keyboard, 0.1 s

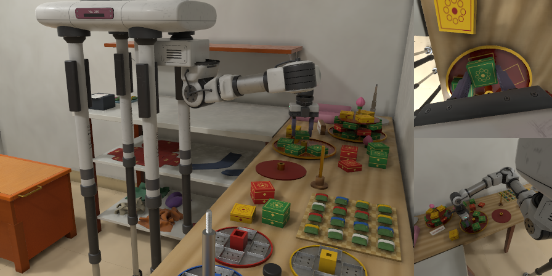R 387 430 1433, 0 100 0, 100 0 -9, 54. Base. Camera 479, 0 30 95, 100 -1 0

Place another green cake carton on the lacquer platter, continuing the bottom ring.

> a1 f6 w1 x1
